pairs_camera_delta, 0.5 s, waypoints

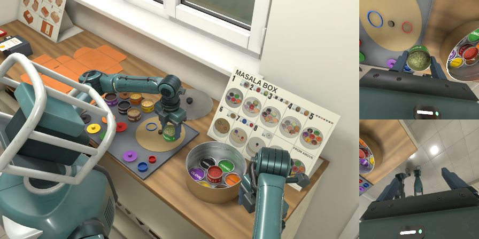R 184 239 831, 0 73 69, 43 62 -66, 110. L -32 44 1273, 0 73 69, 74 46 -49, 55. Base. Camera 1035, 0 -73 -69

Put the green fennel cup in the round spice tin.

R: position x=+0 y=+0 z=+0 rotation rx=+0.0 ry=+0.0 rz=+0.0 | L: position x=+190 y=+33 z=-54 rotation rx=+0.1 ry=+0.2 rz=-0.2 grip=-6
